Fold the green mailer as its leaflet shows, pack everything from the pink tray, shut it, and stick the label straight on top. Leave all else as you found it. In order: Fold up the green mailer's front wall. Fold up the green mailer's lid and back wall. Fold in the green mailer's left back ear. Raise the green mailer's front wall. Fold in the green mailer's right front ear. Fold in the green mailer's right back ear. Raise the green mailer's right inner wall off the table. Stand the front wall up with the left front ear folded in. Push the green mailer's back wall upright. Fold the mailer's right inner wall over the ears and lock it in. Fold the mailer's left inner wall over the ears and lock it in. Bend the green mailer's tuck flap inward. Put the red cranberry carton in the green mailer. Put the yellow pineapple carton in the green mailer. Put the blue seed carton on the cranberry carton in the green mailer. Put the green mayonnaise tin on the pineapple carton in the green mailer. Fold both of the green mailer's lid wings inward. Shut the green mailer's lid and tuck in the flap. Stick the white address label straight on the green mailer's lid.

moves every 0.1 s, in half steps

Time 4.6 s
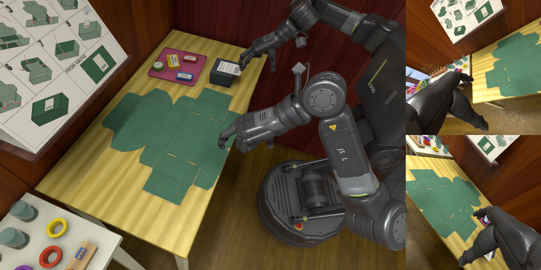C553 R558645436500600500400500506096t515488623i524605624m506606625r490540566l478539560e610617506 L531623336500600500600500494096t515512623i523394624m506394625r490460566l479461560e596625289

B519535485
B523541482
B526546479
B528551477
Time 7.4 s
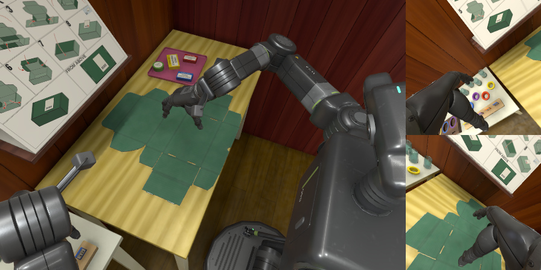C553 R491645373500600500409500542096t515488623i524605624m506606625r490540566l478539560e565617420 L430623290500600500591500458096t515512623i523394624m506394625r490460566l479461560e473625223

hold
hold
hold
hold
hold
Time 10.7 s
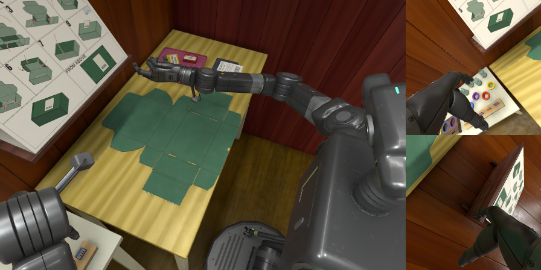C553 R461642439446508584416485447096t515488623i524605624m506606625r490540566l478539560e584652419 L429624290500600500591500458096t515512623i523394624m506394625r490460566l479461560e473626223

R550484572388548517500e496486506
R558516585403550504500e496486504
R565544589418548492500e498488504
R570562584431542481500e500490504
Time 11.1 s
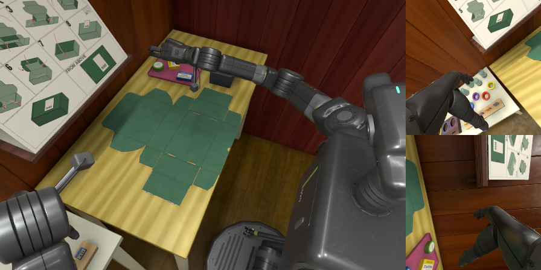C553 R472647454471557576407464492096t515488623i524605624m506606625r490540566l478539560e584649420 L429624290500600500591500458096t515512623i523394624m506394625r490460566l479461560e473625223

R573570572438534473500e500492504
R574568558444526472500e500492502
R573564540448520472500e500494502
R566556523452512476500e500494502
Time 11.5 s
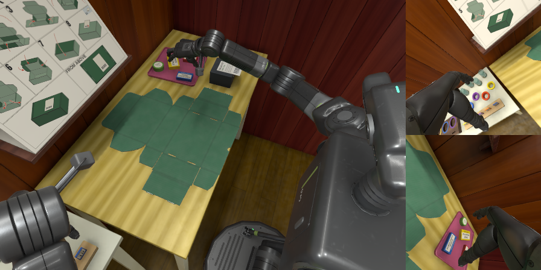C553 R490665466501589545403489524096t515488623i524605624m506606625r490540566l478539560e585647421 L429624290500600500591500458096t515512623i523394624m506394625r490460566l479461560e473625223

R559548511453508480500e500496502
R552536502457504485500
R544528495461502487500
R539518493467500489500
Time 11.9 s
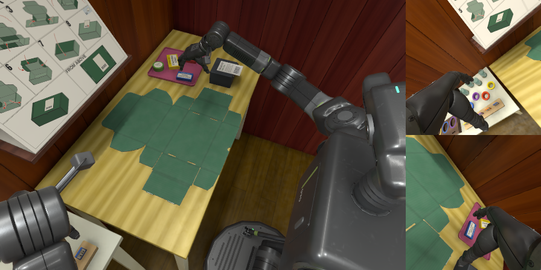C553 R501673466512598516404507527096t515488623i524605624m506606625r490540566l478539560e585646421 L429624290500600500591500458096t515512623i523394624m506394625r490460566l479461560e473625223

R531514488472498494500
R523508490478498496500
R519506491482498497500
R511500493488500499500
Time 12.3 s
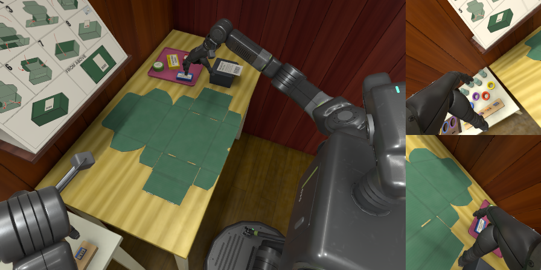C553 R505675464515599501404514524096t515488623i524605624m506606625r490540566l478539560e585646421 L429624290500600500591500458096t515512623i523394624m506394625r490460566l479461560e473625223

R506498494494500500500
hold
hold
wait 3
R502494496
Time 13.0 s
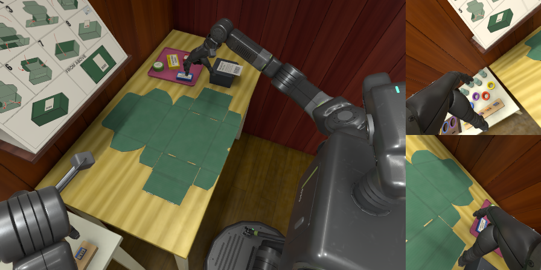C553 R506675463515599500404515523096t515488623i524605624m506606625r490540566l478539560e585646421 L429624290500600500591500458096t515512623i523394624m506394625r490460566l479461560e473625223

hold
hold
hold
R500536498t500504501i500493501m500496500 L514528525500502500500t500496501i500507501m500504500
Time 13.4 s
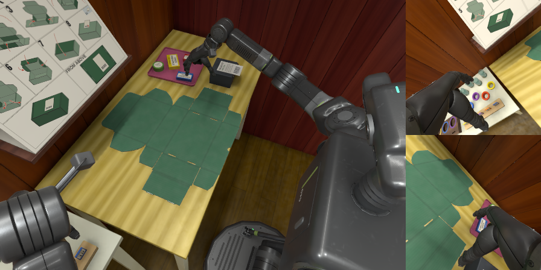C553 R506675463515599500404514523096t515488623i524605624m506606625r490540566l478539559e586646422 L429624290500600500591500458096t515512623i523395624m506394625r490460566l479461560e473625223

R500576498t500510501i500487501m500490500 L530560555498504498500t500490501i500513501m500510500
R500600498t500511501i500486500m500488500 L538578573496506498500t500489501i501514500m500512500
R502588498t500513500i500489500m500488500 L537574571498504498500t500487500i501511500m500512500
R502556498t500512500i500488500m500488500 L537574569498504498500t500495500i500505500m500505500
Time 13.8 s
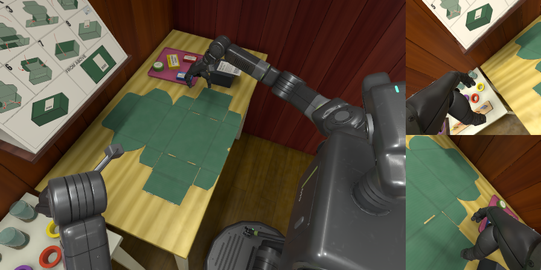C553 R506694463515599500404515523071t515503624i524588625m506591625r490540566l478539560e587652419 L437640305502600498589497455073t515497624i524412625m506408625r490460566l479461560e472633229

Rt500512500i500487500m500488500 L539574567498504498500t500495500m500505500
Rt500513500i500489500m500488500 L537574567498506498500t500497500i500502500m500501500
R500496496t500511500i500495500m500489500 L537574567t500490500i500505500m500504500r500500498l500500498
Rt500503500i500497500m500495500 L535574567498504498500t500499500i500501500m500501500r500500499l501500500
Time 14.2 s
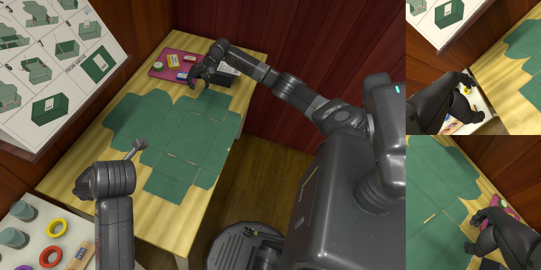C553 R506695463515599500404514523043t515517624i524575625m506576625r490540566l478539559e587653419 L444655319503600496588495452062t515491624i524416625m506412625r490460565l479461559e473641238

Rt500502500i500499500m500497500 L537574569498504498500t500501500i500498500m500502500
Ri500498500 L537574569498506498500r500500501l500500501e510530549
Rt500508499i500496499m500496499r500500498l501500499 L537574567498506500500i500499500e512528549
Rt500501500i500499500m500499500r499500500l501500500 L535574567498504500500
